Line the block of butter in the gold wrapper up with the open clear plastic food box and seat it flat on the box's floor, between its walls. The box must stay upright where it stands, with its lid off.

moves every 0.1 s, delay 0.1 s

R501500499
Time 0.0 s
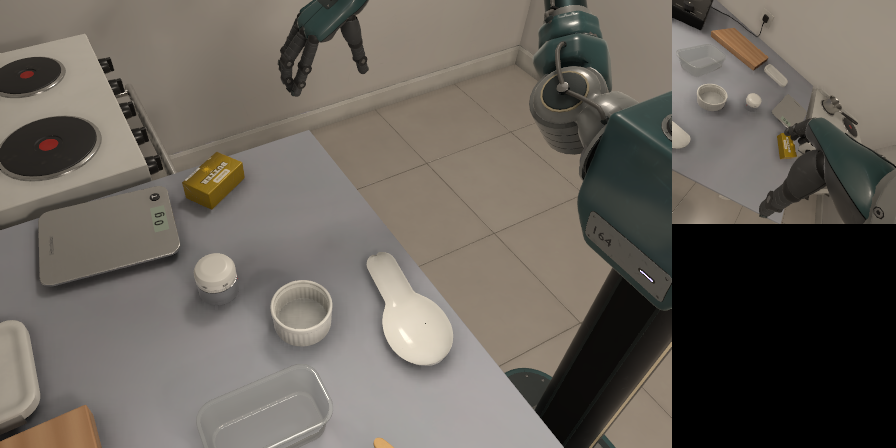C547 R495627447500600500411500454096t515488623i521606624m504606625r487607622l472604602e586590500

Rt500499499i500502499
Rt500492497i500509496m500505498r500503499
Rt498485492i500516491m500513492r500510495l499505497
R500499499t499480487i500522484m500519487r500514491l499511492
Rt500483487i500518487m500518486r500520485l498518484
Rt499490490i500511489m500513489l499514487
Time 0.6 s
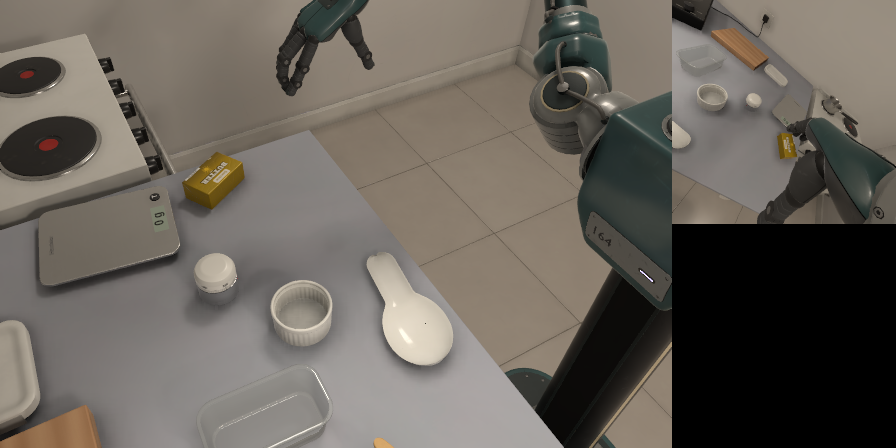C547 R495627447500600500411500454096t514474616i521619618m504618618r487615617l471609599e586590500

Rt501496495m500506495r500510491
Rl499505495
Rt501500500i500498501r500499501l500501499
R495502499500499500500t500505505i500494505m500494505r500493506l502495505
R487505499500497500500t500510508m500490508r500490509
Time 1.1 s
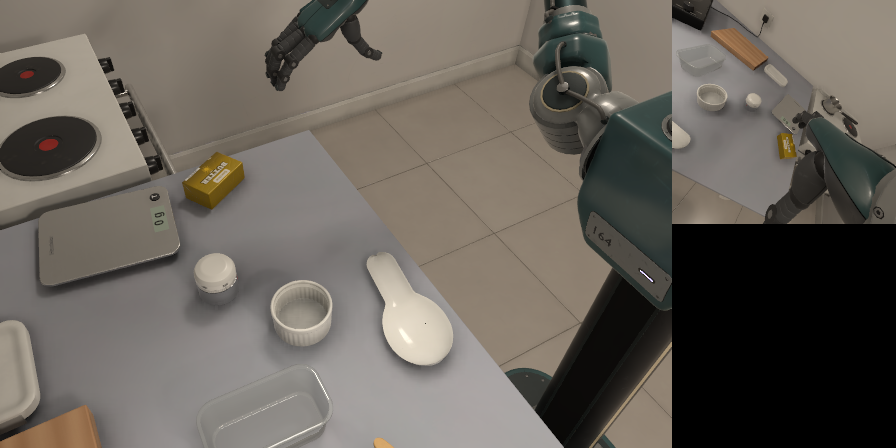C547 R495627447501600500411500454096t515464607i521629607m504630609r487630605l470623586e586590500

R474511500500493500500t500504504i500495504m500495504r500495504
R462516500500489500500t500502502i500495504m500495504r500496503l500498502
R454519501500487500500t500500501i500495503
R452520501500487500500t500502501i500497503l500499501
R453520501500488501500t500503501
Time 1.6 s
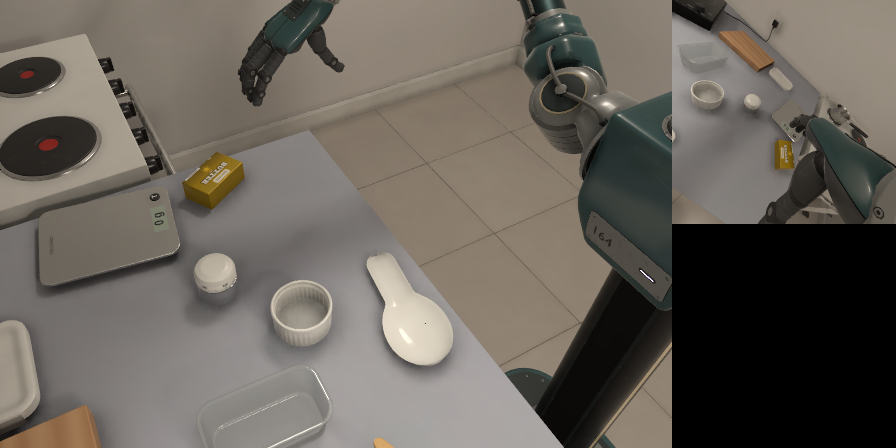C547 R480633448501600499419500442096t515471613i521621614m504621616r487621612l471617592e569596502

R454521500500488501500t500501500i500499500m500499500
R456523501501487501500t500508504i500495502m500496501
R457527501500487501500t500501501i500499500m501500500
R461532501500487501500t500503502i500496502m500499501
R466537501500487500500t500511504i500493503m500496501
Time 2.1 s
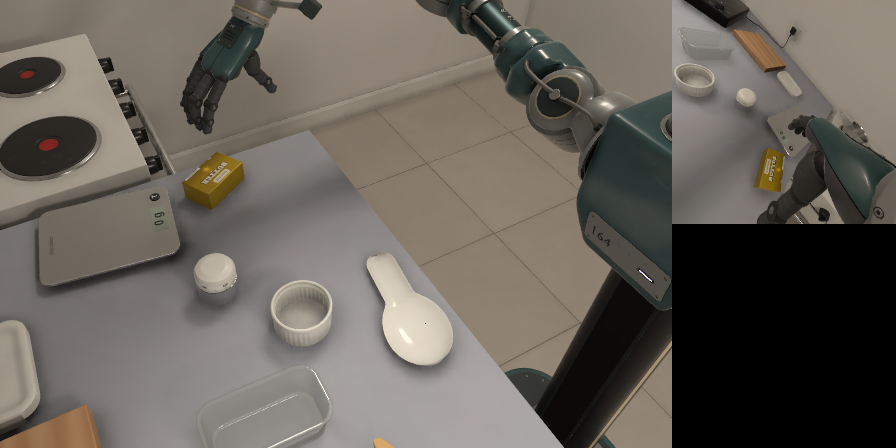C547 R456645449500600500434500425096t515477616i521617617m504618617r487621613l471617592e543615498

R476539500501488500500t500501500i500501500m499500500
R486539499500489501500t500496498i500505498m500502499
R494532500500493501500m500504499
R499524500500497501500
R501513499
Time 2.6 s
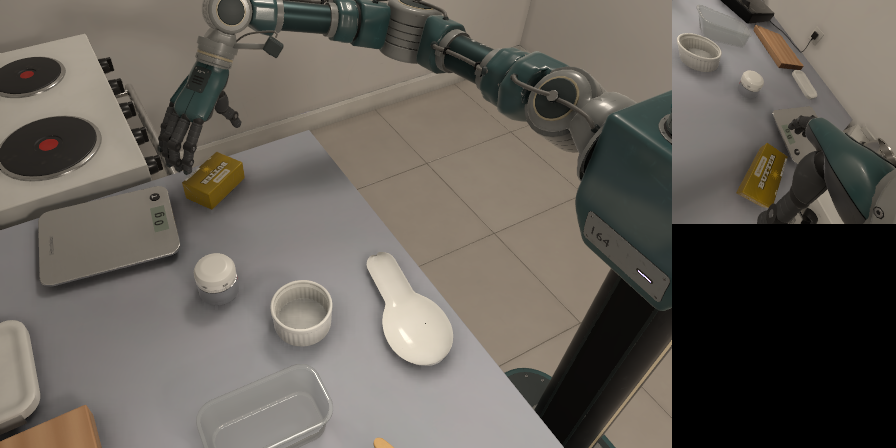C547 R444664450500600500450500414096t515476616i521618616m504619617r487621613l471617592e531632491

R502505500
hold
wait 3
R502499499
R503498499
hold
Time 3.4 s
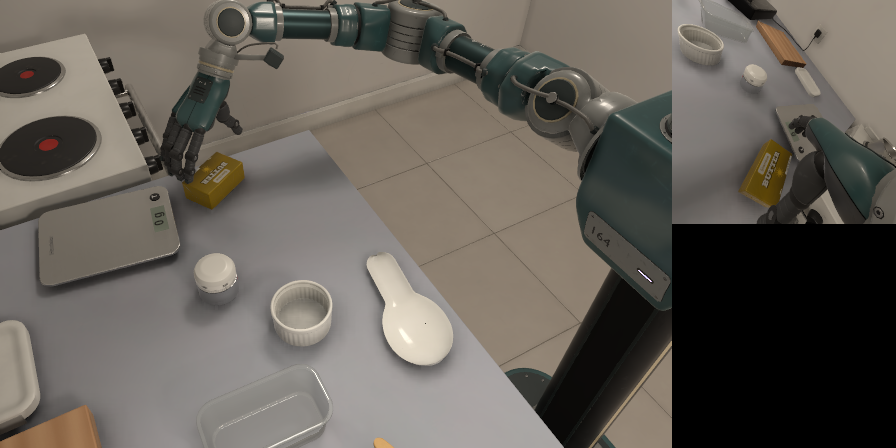C547 R444668450500600500450500413096t515474615i521619616m504620617r487621613l471617592e531632491

hold
R502499499
hold
R502500499
R502504500
R501509500
R501516500501499500500
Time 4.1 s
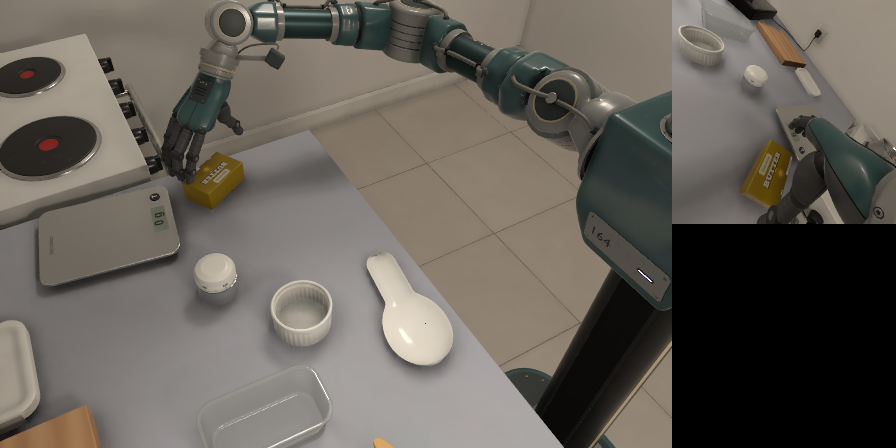C547 R445668449500600500450500413096t515474615i521619616m504620617r487621613l471617592e532631492

R501521500
R502522500
R502518500
R502513500
R501509499
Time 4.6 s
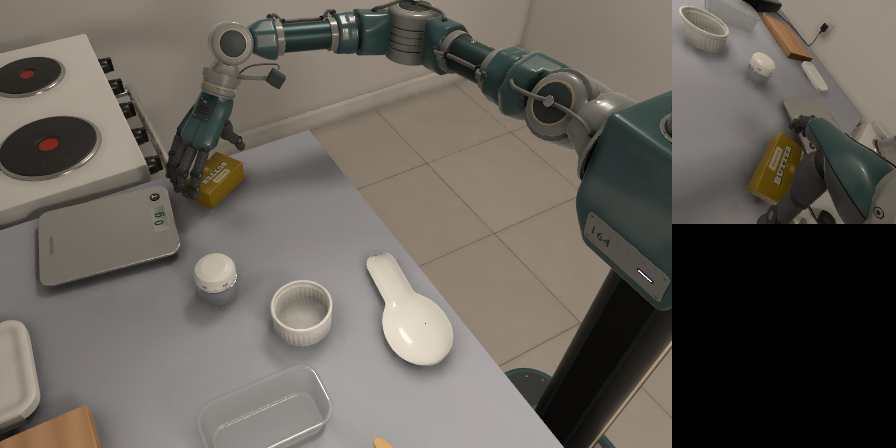C547 R444678450500600500451500413096t515474615i521619616m504620617r487621613l471617592e532633492

R501504499
hold
hold
Rt491500500i501495504m500495505r499495504l492503497
Rt489508504i501488505m500489504r499486505l491504496
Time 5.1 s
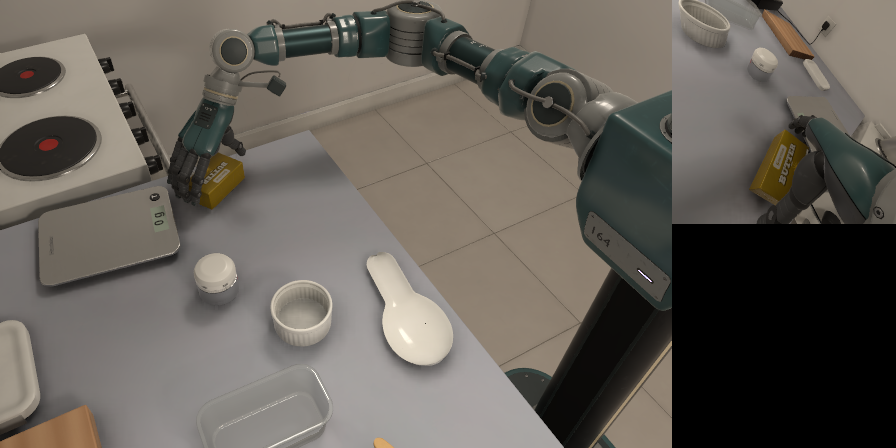C547 R444680450500600500451500413096t515474615i521619616m504620617r487620613l471617592e532633492

Rt491518507i501486505m499486503r498486505l492504495
Rt491516505i500486505m499486503r498486504l496504495
Rt496521505i500486503m499490503r499486503
Rt498521504i500486502m500491503r500486502
Rt498524504i500486502m500490502r500486502
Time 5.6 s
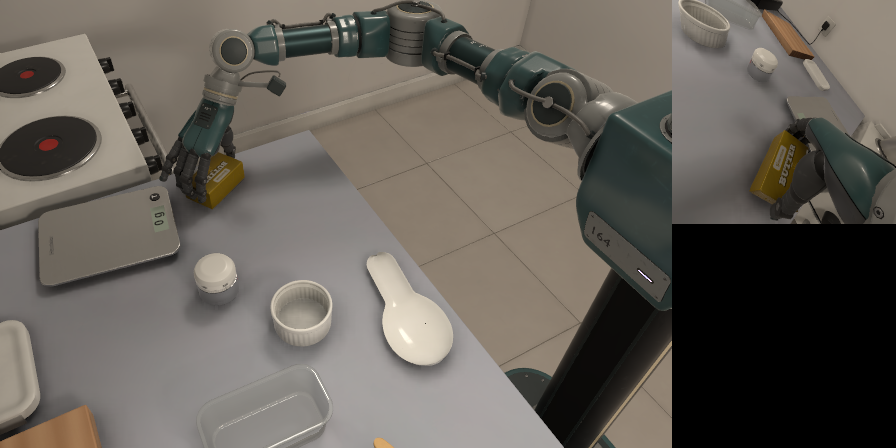C547 R444680450500600500451500413096t501491621i522602623m503603623r485602620l462623585e532633492

Rt497529504i500486502m500490502r500486501
Rt498528505
Rt502529505r500486501
Rt504531506
Rr500487501
R501499500
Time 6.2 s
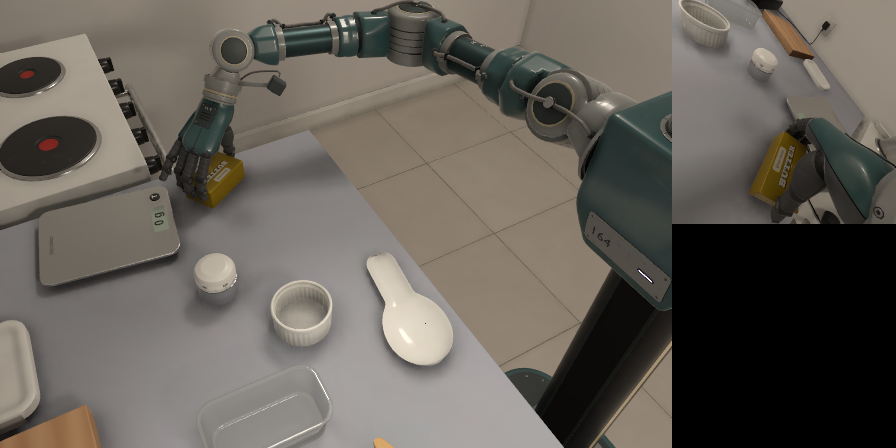C547 R444680450500600501451501413096t500488621i522601623m503601624r485600620l461623585e532633492

R502491500
R502479499
R502461498499502501500
R503448495500504500500
R506448485500506500500
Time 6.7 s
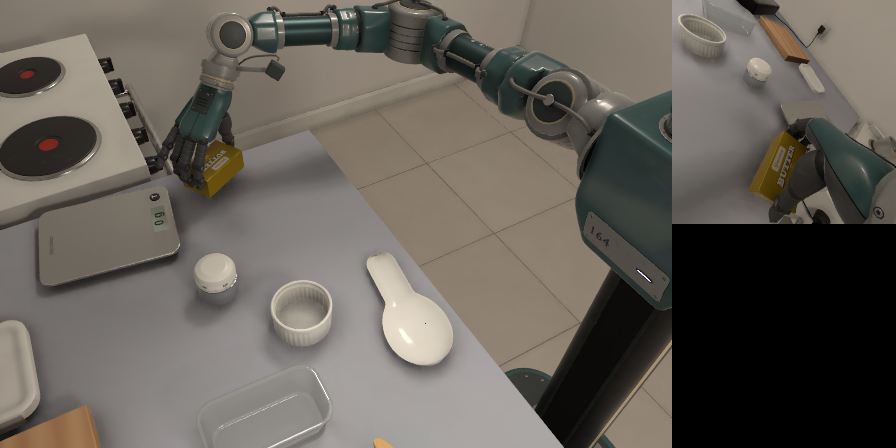C547 R444670450500600500450500414096t502488621i522601623m503601624r484600620l461623585e532632492

R510457471500507500500
R514474457500508500500
R515487449500508501500
R516496446500508501500
R516498446500508500500
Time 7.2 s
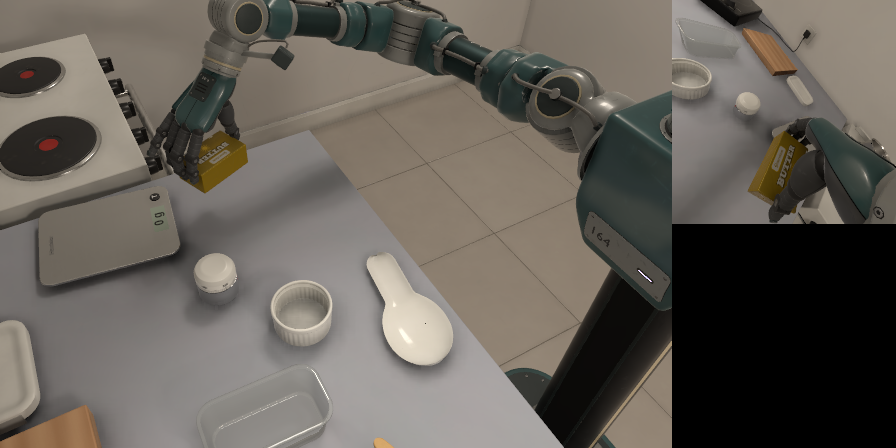C547 R450656431500600501439500421096t502488621i522601623m503601624r484600620l461623585e530632490

R517498445500507500500
R517498445500507500500
R517498445499508500500
R517498446499508500500
R517499445500508501500
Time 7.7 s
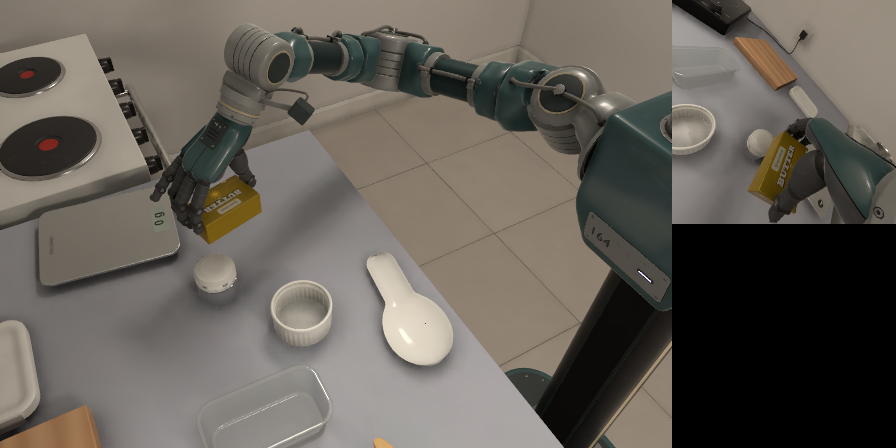C547 R457656403500600500429500430096t502488621i522601623m503601624r484600620l461623585e521640481

R517498445500507501500
R517498445500507500500
R517498446500508500500
R517499445500508500500
R518498445500507500500
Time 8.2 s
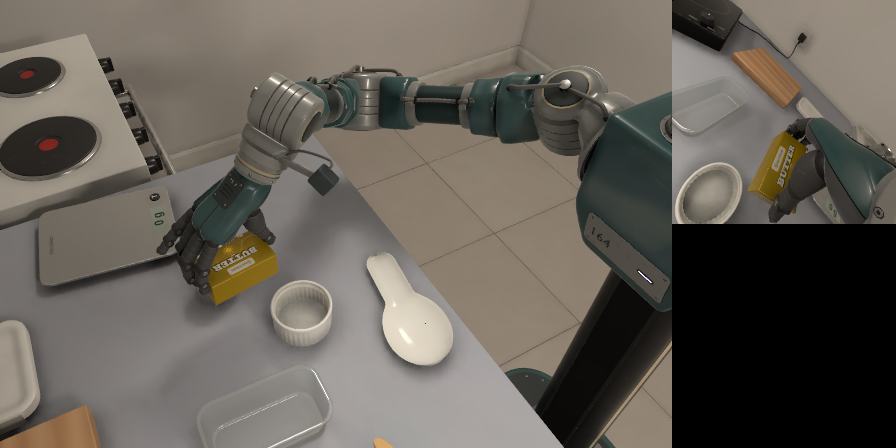C547 R465656376500600500420500440096t502488621i522601623m503601624r484600620l461623585e508647461

R518498445500507500500
R518498446500508501500
R518499446500508501500
R517500447500507501500
R516504451500506500500
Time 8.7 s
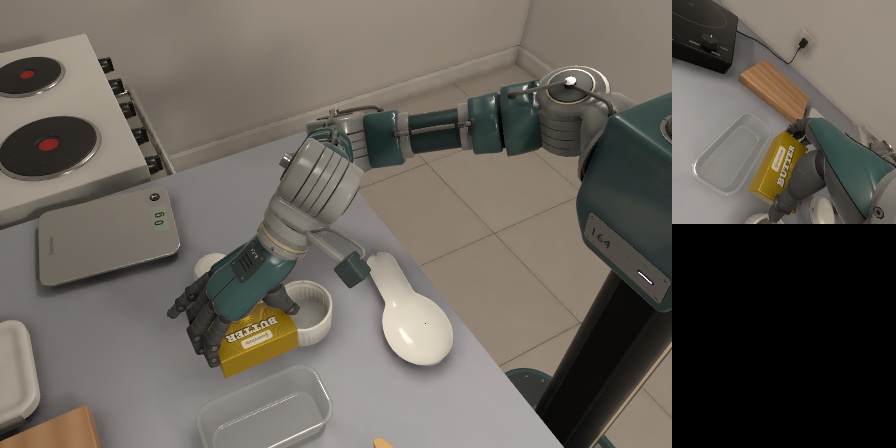C547 R473656348500600500413500451096t502488621i522601623m503601624r484600620l461623585e500649434

R514508459500506500500
R509512474
R504513488
R502509498e501503502
Re500500502
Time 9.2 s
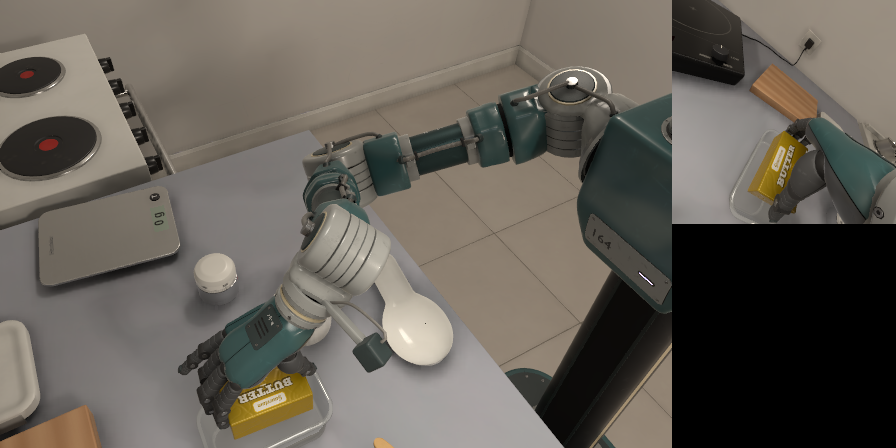C547 R477661333500600500410500457096t502488621i522601623m503601624r484600620l461623585e500650417

R502499499
hold
hold
hold
R501502500
R501507499500498500500
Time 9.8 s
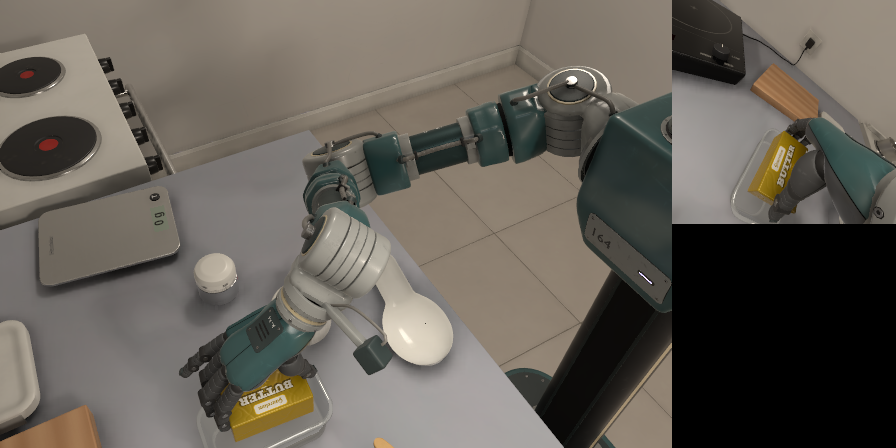C547 R477662333500600499410500457096t502488621i522601623m503601624r484600620l461623585e500650418

R501513499
R501517499500498500500
R501520499
R501521499500499501500
R501520499
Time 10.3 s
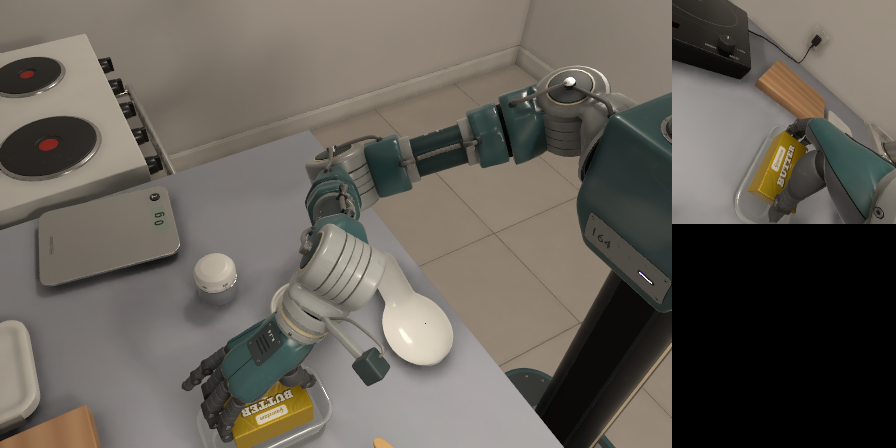C547 R477669333500600499411500454096t502488621i522601623m503601624r484600620l461623585e501654420

R501519500
R501515500
R501511500
R501506499
R501504500
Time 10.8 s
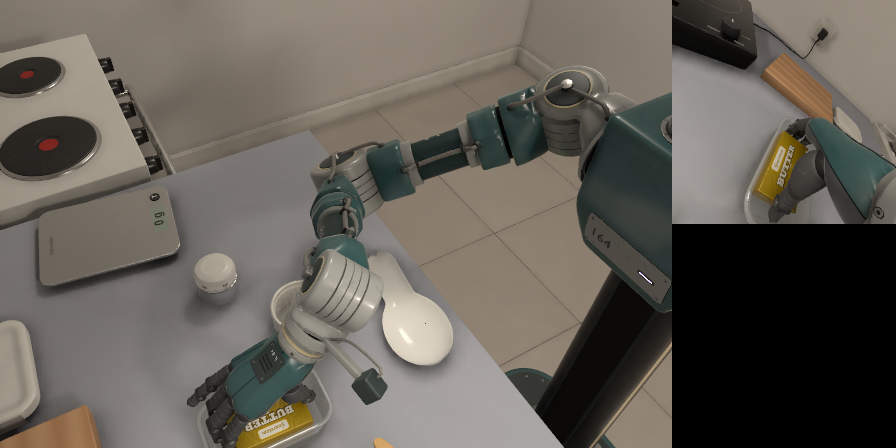C547 R477678333500600499411500454096t502488621i522601623m503601624r484600620l461623585e503659422

R502502499
hold
hold
hold
Rt499500500i500501501m500507500r500505500
Rt500501500i500499501m500509499
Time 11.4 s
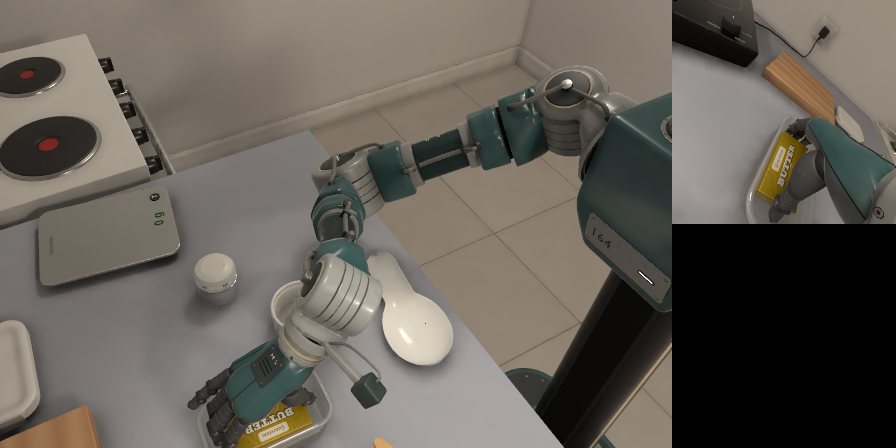C547 R477679332500600500411500454096t502488621i522601623m503601624r484600620l461623585e503659422

Rt501500500i500498502m500510499r500505500
Rt501500500i499499501m500504499r500505500
R501499500m500499500r500502500
Ri500503499m500496500r500499500
R501500500i501507498m500496500
R501499500i502510496
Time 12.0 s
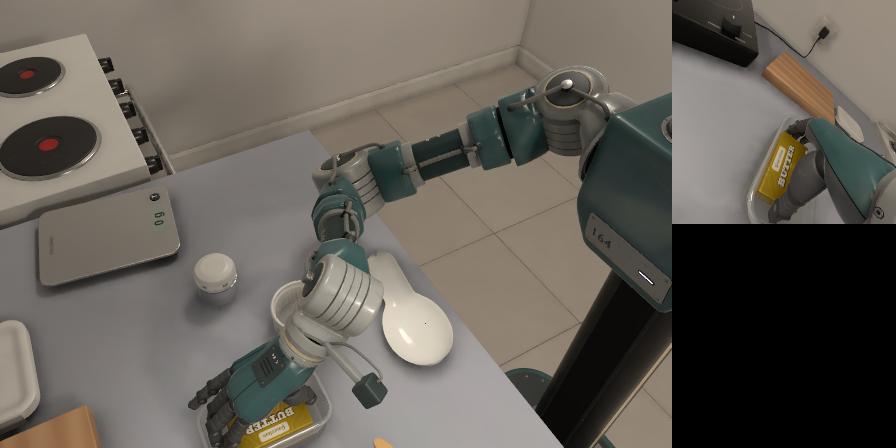C547 R477680332500600499411500454096t502487621i521604624m503607624r484607620l461623585e503660422

R501500500i501505498
Ri500501500
Ri500498501m500501500
Ri499496502
Ri500497501
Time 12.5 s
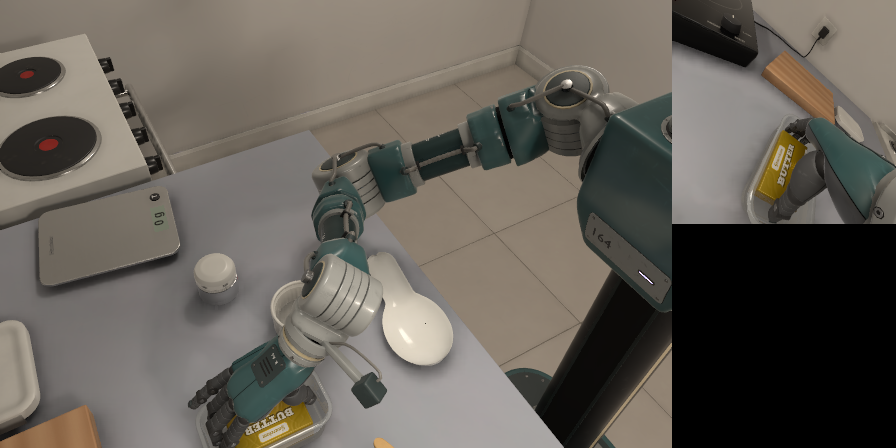C547 R477680333500600499411499454096t502487621i522609622m503605624r484605620l461623585e503660422

Ri500499500
R502494500i500501499
R502483500e496491497
R502468499i500501500e493483493
R502453499i499496502m501500501r502500501e491476490
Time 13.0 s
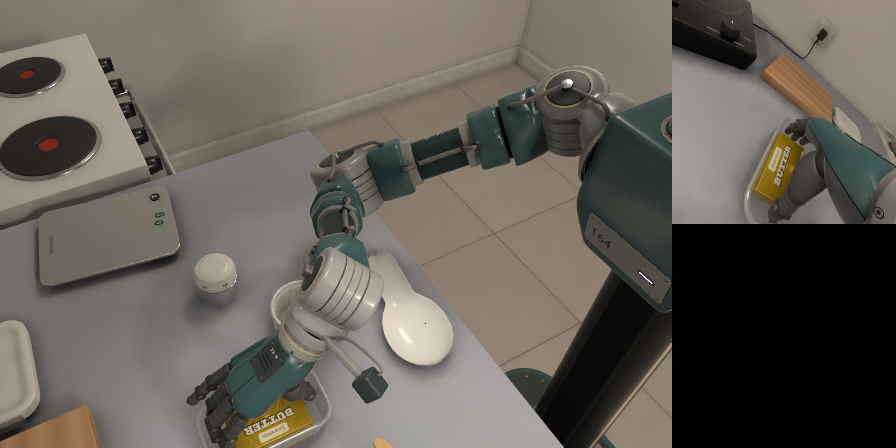C547 R477676333500600499411499454096t502487621i522608622m503605624r484605620l461623585e503658422

R502444500i499494503e490470487
R502441500i499495502r502500501
R502447500i500498501
R502459500i500501500r501500501e495474491
R503475500e496479498
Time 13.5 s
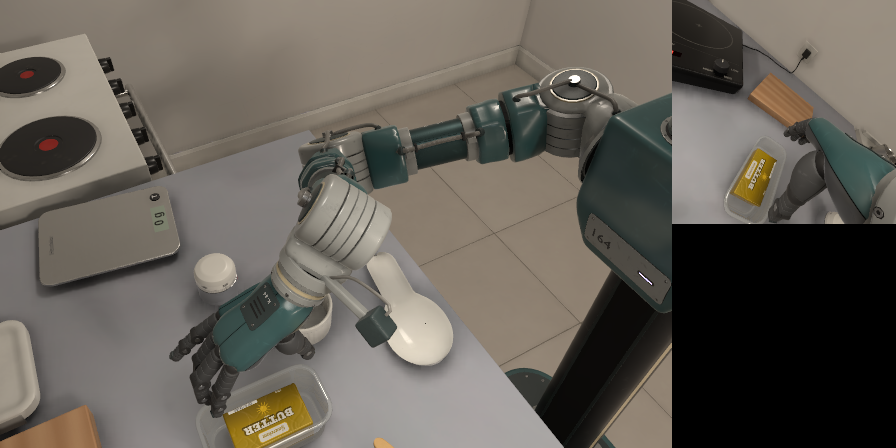C547 R477649333499600499411499454096t502488621i521603625m504605625r487605621l461623585e498644415

R502489500i500502499
Ri500503499
hold
Ri500500501
Ri499500500
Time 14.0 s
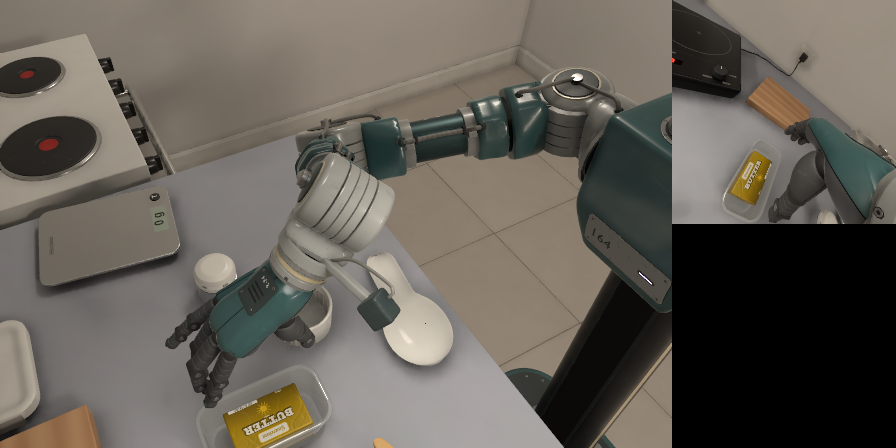C547 R477645333500600499411499454096t502488621i521608624m504605625r487605622l461623585e497639415

Ri499500500
R501500500i500501499
hold
Ri501501500
Ri500498501
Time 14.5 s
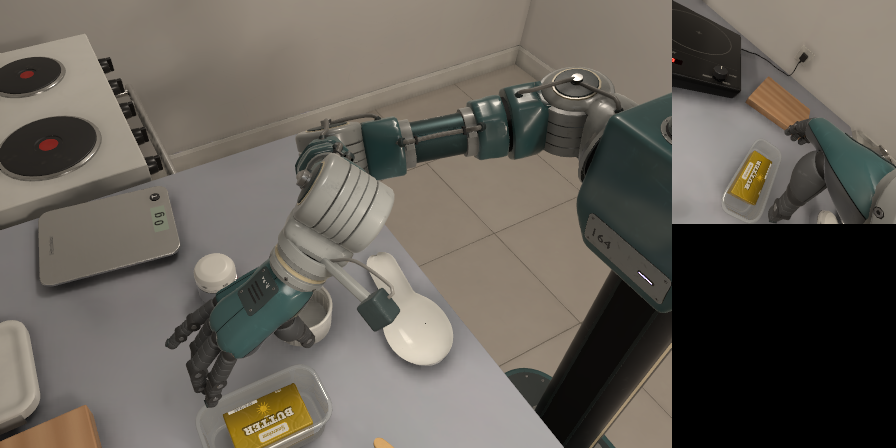C547 R477645333500600499411499454096t502487621i521606623m504605625r487605622l461623585e497639415

hold
Ri500501500
Ri500502499
hold
hold
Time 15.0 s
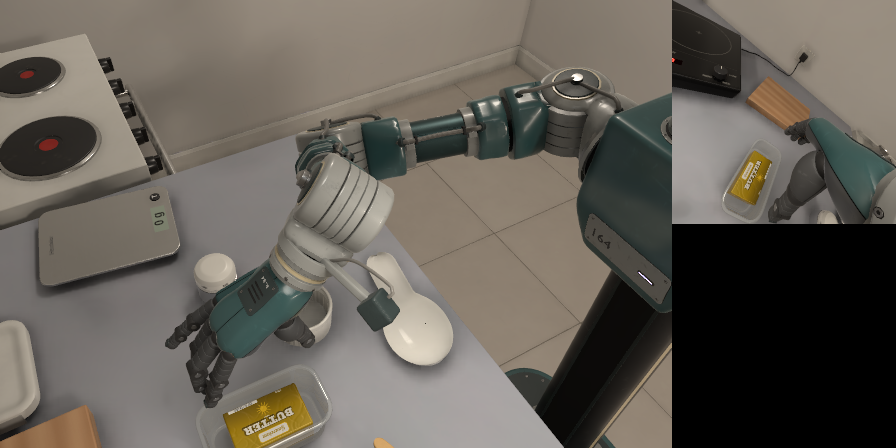C547 R477645333500600499411499454096t502487621i521607624m504605625r487605622l461623585e497639415

Ri500499500
Ri500498501
Ri500498501
hold
Ri500501500
Ri500502499
hold
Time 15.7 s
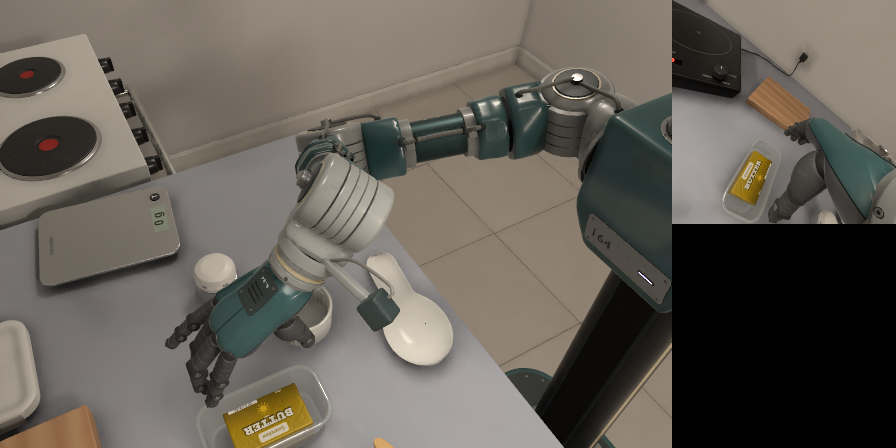C547 R477645333500600499411499454096t502487621i521606624m504605625r487605622l461623585e497639415

hold
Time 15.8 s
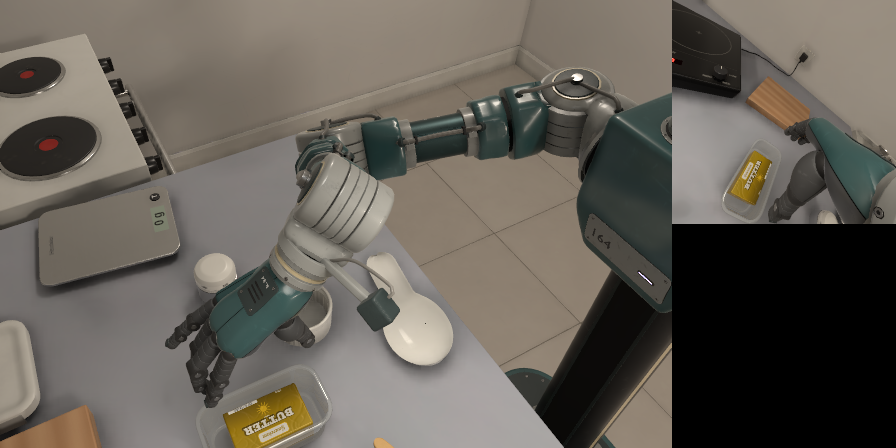C547 R477645333500600499411499454096t502487621i521606624m504605625r487605622l461623585e497639415

Ri500499500
Ri500498501
Ri500498501
hold
Ri500501500
Ri500502499
done
